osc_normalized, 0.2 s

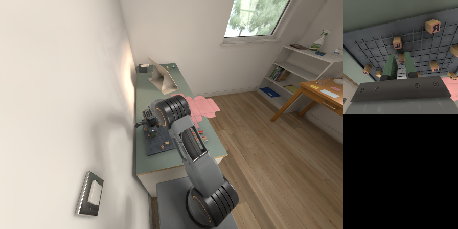R 526 185 54, 0 0 -100, 100 9 0, 21. Base. Head -11 46. Camera 19 151 746, 68 -14 -72, -20 -98 0

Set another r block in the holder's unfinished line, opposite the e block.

[0.000, 0.002, -0.069, 0.000, 0.000, 0.000, 0.55, 0.000, 0.000, 0.000, 0.000, 0.000]
